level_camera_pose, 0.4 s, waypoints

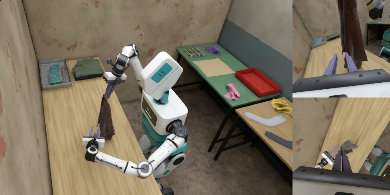R -140 896 1010, -32 94 -13, 73 33 59, 5. L -207 1135 945, -8 31 95, 99 9 6, 32. Base. Camera 2134, 7 66 75, 99 -11 0
R465724503468594487573533559005 L448784486492531595599509506032 B500500500

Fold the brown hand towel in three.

R465724503468594487573533559006 L447784488499531595598519495032
